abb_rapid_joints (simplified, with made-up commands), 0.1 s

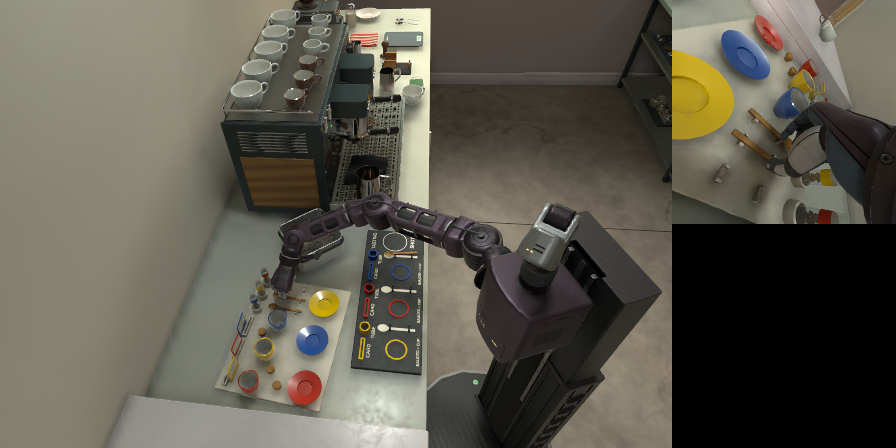R joints 76 58 -94 53 130 -51 -83, 566 -396 13, 14 -10 -99, 56 83 0, 19, tips 13 17 105, 12 62 106, 5 36 62, -8 33 55, -18 33 50. Torso joints 694. Base. Camera 539 436 1208, -12 -66 -74, -96 27 -8
MoveAbsJ [75.9,58.2,-94.4,52.6,130.3,-51.4,-82.8], v10, fine, tool0;
g_MoveTo 19.3;
Set_thumb [12.7,17.2,104.8];
Set_index [12.3,61.7,105.6];
Set_middle [5.2,36.4,61.9];
Set_ring [-8.1,33.4,55.2];
Set_little [-17.5,32.8,50.3];
Set_torso [694.0];
Set_base [0.0,0.0,0.0];

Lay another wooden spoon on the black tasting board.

MoveAbsJ [75.4,58.0,-94.1,51.9,130.6,-51.6,-83.5], v30, fine, tool0;
g_MoveTo 17.7;
Set_thumb [12.7,20.2,104.8];
Set_index [12.3,58.6,105.6];
Set_middle [5.2,36.7,61.8];
Set_little [-17.8,32.8,50.0];
